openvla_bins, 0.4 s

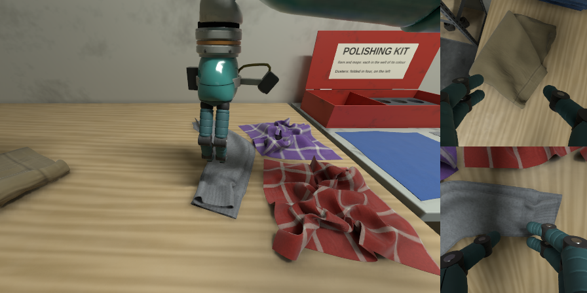R -3 0 294, -1 84 54, -16 53 -83, 35, tips 0 -27 146, 12 25 147, -12 25 147. L -391 -103 181, -42 80 43, -18 -54 82, 79, tips 0 49 145, 12 -48 147, -12 -47 146. Base. Head 0 33. Camera 1056, 0 -84 -54

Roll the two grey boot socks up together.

130 149 136 128 128 128 71 128 128 128 128 128 128 128 128 128 128 128 128 128 128 128 161 128 128 128 128 128 128 128 128 128 128 128 128 128 128
